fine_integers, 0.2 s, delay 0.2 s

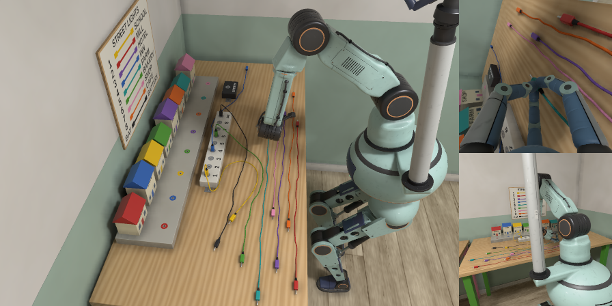R 351 -127 801, 3 -81 -58, -1 58 -81, 1, tips 0 -4 142, 11 3 145, -11 3 145. Base. Camera 329 1078 1790, 11 -71 -69, -99 -13 -2
35095,-12718,80139,-308,27745,-14292,113,0,-352,14197,1058,262,14472,-1088,298,14486,0,0,0

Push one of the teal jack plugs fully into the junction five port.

35053,-12711,81903,-302,27754,-14315,2321,0,1146,13201,-2086,-1034,11932,2112,-1103,11886,5,-1,0
